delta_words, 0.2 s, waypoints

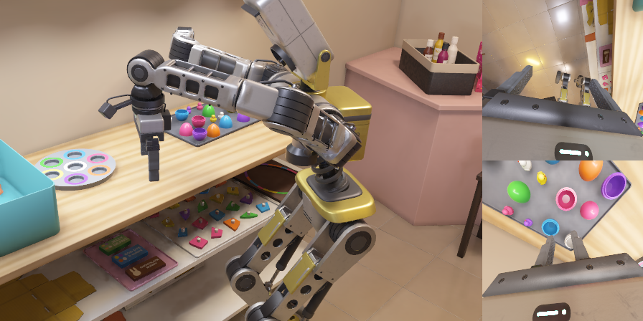R -178 737 1965, 0 100 0, 9 0 -100, 32. L -169 554 1035, 0 100 0, -29 0 96, 110. Base. Camera 882, 2 46 89, 100 -5 0

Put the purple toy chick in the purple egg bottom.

R down 27 away 49 cw 3 L right 0 B500500500
